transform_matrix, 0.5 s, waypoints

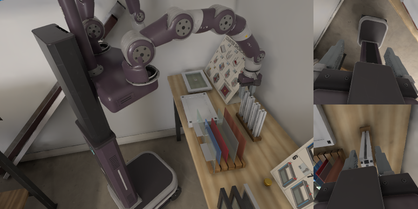R 536 -372 163, -1 0 -100, 84 -54 -1, 42. L 289 132 323, 0 0 -100, 0 -100 0, 94. Base. Camera -269 -742 813, 43 64 -64, 76 -63 -12
right matrix: 0.537 0.844 -0.006 0.536 0.844 -0.537 0.003 -0.372 -0.001 -0.007 -1.000 0.163; gripper: 0.042
left matrix: 1.000 0.000 -0.002 0.289 0.000 -1.000 0.002 0.132 -0.002 -0.002 -1.000 0.323; gripper: 0.094
base: 0.000 0.000 0.000

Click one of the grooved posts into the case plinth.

right matrix: 0.537 0.843 0.000 0.536 0.843 -0.537 0.001 -0.373 0.000 -0.001 -1.000 0.130
left matrix: 1.000 0.000 -0.002 0.288 0.000 -1.000 0.002 0.132 -0.002 -0.002 -1.000 0.323
